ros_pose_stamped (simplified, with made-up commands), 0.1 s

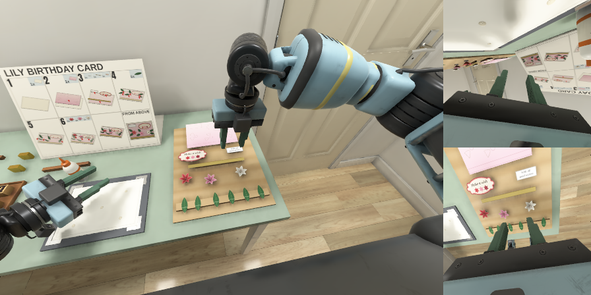R 489 -96 153, 0 9 -100, 0 -100 -9, 40. L 494 279 82, 76 -56 -32, 64 64 42, 40. Base. Head -10 49. Camera 198 -14 479, 64 -12 -76, -18 -98 0
right_pose: {position: {x: 0.4888, y: -0.0959, z: 0.1535}, orientation: {x: -0.999, y: -0.001, z: 0.002, w: 0.043}}
right_gripper: {position: 0.0402}
left_pose: {position: {x: 0.4936, y: 0.2794, z: 0.0822}, orientation: {x: 0.420, y: 0.694, z: -0.052, w: 0.582}}
left_gripper: {position: 0.0397}
base: {forward: 0.0000, left: 0.0000, turn_left: 0.000}
head: {pan: -0.180, tilt: 0.856}

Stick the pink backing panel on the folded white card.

right_pose: {position: {x: 0.5067, y: -0.1153, z: 0.1421}, orientation: {x: -0.999, y: -0.001, z: 0.000, w: 0.051}}
left_pose: {position: {x: 0.4961, y: 0.2519, z: 0.0871}, orientation: {x: 0.495, y: 0.645, z: -0.050, w: 0.580}}
base: {forward: 0.0001, left: 0.0000, turn_left: 0.000}
head: {pan: -0.178, tilt: 0.857}
